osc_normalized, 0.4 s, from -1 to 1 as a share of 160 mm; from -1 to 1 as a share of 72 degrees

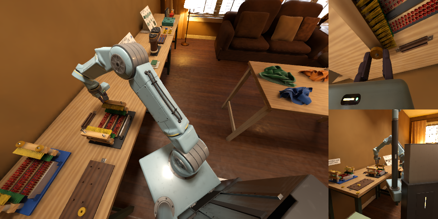R 583 276 941, 0 0 -100, -58 81 0, 27. Camera 5 150 1466, 52 -28 -81, -47 -88 0

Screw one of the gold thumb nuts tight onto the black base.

[0.069, 0.009, -0.001, 0.003, -0.004, -0.677, 0.98]
